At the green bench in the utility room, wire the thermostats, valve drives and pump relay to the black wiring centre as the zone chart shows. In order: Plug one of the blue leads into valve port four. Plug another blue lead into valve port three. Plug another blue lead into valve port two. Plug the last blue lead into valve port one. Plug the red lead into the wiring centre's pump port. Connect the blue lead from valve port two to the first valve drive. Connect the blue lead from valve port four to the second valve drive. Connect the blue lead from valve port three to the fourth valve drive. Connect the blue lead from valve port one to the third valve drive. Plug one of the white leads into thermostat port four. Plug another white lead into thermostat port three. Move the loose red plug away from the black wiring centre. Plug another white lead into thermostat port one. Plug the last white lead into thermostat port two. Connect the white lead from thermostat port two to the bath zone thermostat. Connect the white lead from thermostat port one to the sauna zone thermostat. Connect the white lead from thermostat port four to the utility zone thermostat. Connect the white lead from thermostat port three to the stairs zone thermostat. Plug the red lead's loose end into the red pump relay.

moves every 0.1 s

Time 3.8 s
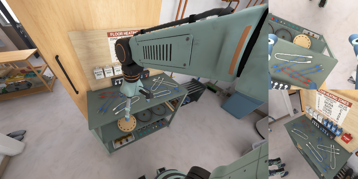C542 R496583322500600501404500472142t500418647i571541647m429541647e548507253

hold
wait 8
R501501500500501500500t500501500i499500500m501500500
R507504502500506500500t500512500i490494500m510494500
R515508503499512501500
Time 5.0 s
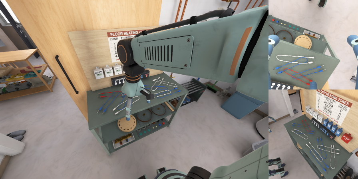C542 R498584323500600501402500478134t500425647i565538647m435538647e548507253

R525514505499520502500t500511499i491495499m509495499
R533519507500526502500t500507499i491495499m509495499
R537521509500530502500t500506500i490495500m510495500
R537521509500531502500t500505500i490494500m510494500
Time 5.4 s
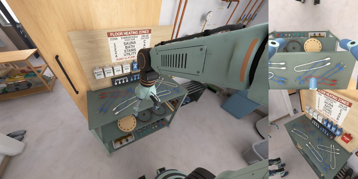C542 R510591325496600500401496512113t500434646i555532646m445532646e549507249

R538521508501531502500t500506500i495497500m505497500
R538522508501532502500t500507500i496497500m504497500
R538522509502532501500t500503500i499499500m501499500
R537522509502531501500t500503501i489493500m512493500
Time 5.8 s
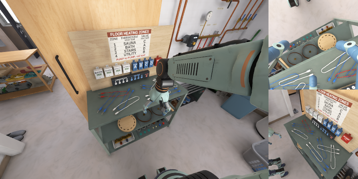C542 R529602330493600505421492561098t500441647i549528647m451528647e547507247

R537522509502532501500t500501500i499500500m501500500
R537522510502532500500t500504500i495497500m505497500
R538522510502532500500t500502500i504503500m495503500
R537522510503532500500i503502500
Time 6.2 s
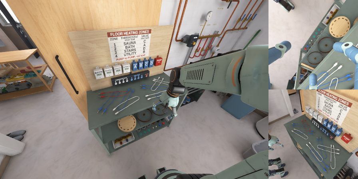C542 R545611334494599510459488590091t500444647i545526647m454526647e545507251

R537522510503532500500
R536522510503531500500
R535521510503530499500
R533520510502529499500
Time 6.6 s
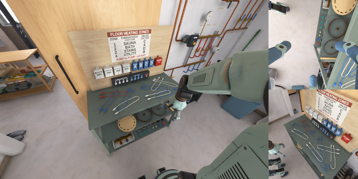C542 R561621338500599515503485599095t500444647i548528647m452528647e545508259

R526516508502523499500
R518512506502516498500
R509506503501508499500
hold
